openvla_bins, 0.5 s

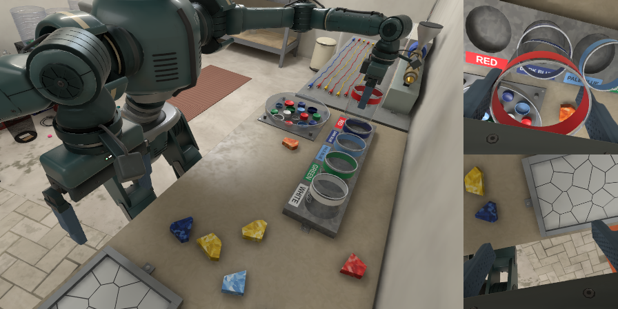R -171 74 407, -7 77 64, -52 52 -68, 110. L 417 -174 871, -8 77 64, -52 51 -68, 85. Base. Camera 585, 7 -77 -64

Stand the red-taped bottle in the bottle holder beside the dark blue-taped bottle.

128 128 128 128 128 128 255 174 114 195 127 128 128 192 128 128 128
